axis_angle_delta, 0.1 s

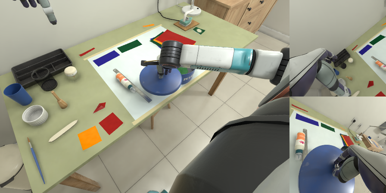R 424 -405 142, 0 0 -100, 76 -65 -1, 12, tips 15 34 121, 21 61 122, 4 62 123, -12 57 120, -28 58 107. L 548 -96 469, 0 0 -100, -100 0 0, 93, tips 15 10 122, 21 -103 119, 4 -105 123, -13 -106 119, -28 -102 98. Camera 93 -46 638, 45 -37 -81, -63 -78 0

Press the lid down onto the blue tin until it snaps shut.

right position: 1.2 -4.7 0.9; rotation: 0.65 0.76 -0.08 1.0; gripper: 0.0; thumb: 0.1 1.8 -0.7; index: -0.1 -1.0 -0.3; middle: 0.0 -0.6 -0.2; ring: 0.0 0.0 0.0; little: 0.0 0.0 0.0
left position: 0.0 -0.1 0.0
